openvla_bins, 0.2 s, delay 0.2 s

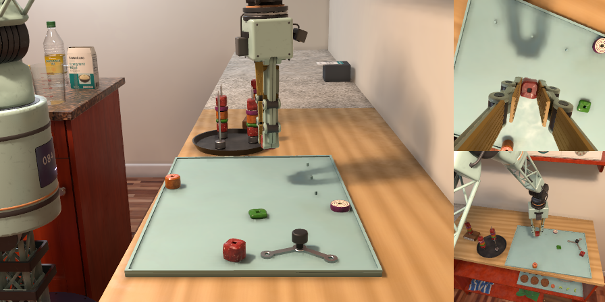R 88 -35 1132, 4 96 28, 17 27 -95, 29. Base. Camera 1308, -3 -95 -30

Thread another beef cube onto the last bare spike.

115 105 157 128 134 130 37 128 128 128
